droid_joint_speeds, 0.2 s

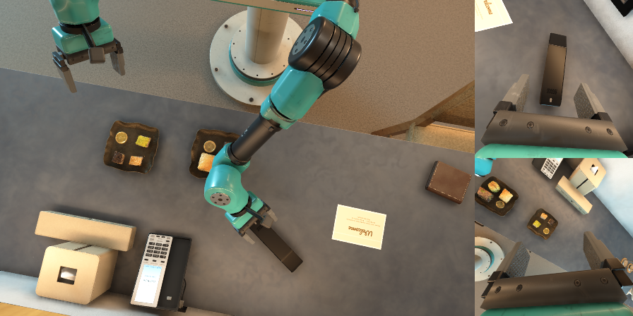R joints -1 7 125 -53 17 172, 570 -329 369, 60 5 -80, 62 -66 42, 94. L joints -16 73 74 -88 63 -49, 832 78 72, 46 61 -64, 81 -59 1, 78. Camera 776 0 1058, -12 -2 -99, -17 99 0

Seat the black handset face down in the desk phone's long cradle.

[0.00, 0.00, 0.00, 0.00, 0.00, 0.00, 0.00, 0.10, 0.13, -0.14, -0.09, -0.07, -0.02, 0.19]
